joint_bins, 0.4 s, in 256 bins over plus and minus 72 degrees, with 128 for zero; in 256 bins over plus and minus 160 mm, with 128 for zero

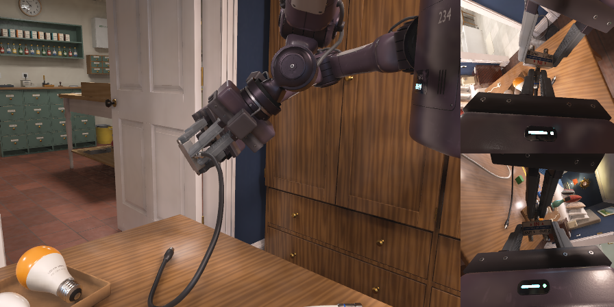R joints 78 59 -98 113 -6 12 -173, 536 -15 162, 34 89 -29, 49 9 87, 54. L joints 115 19 -109 121 -73 -34 -65, 520 19 169, 74 -7 -67, -67 -26 -70, 11. Torso joints 645. Base. Camera 402 631 294, 11 -97 -20, -99 -11 1

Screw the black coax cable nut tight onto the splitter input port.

128 128 128 128 128 128 128 93 128 128 128 129 128 127 127 18 128 128 128 128
